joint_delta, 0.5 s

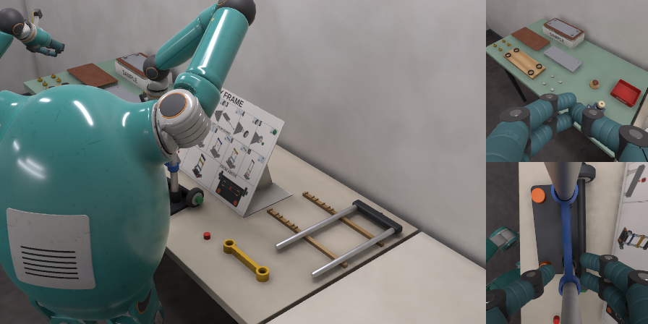R joints 125 45 -118 120 106 -47 121, 359 -72 950, 3 4 -100, 81 -59 0, 25, tips 0 -21 145, 12 21 146, -12 21 146. L joints 48 55 -2 119 51 -95 122, 542 298 1140, 77 -9 -63, -11 -99 1, 0, tips 0 10 143, 12 1 144, -12 1 144. Torso joints 486. Base. Camera -1141 -552 1823, 85 13 -52, 15 -99 -1

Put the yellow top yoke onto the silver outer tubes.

R557545535498585438450501t500499500i500499500m500500501 L503501502502501498501500t500504502i500497502m500497502 T499 B500500500
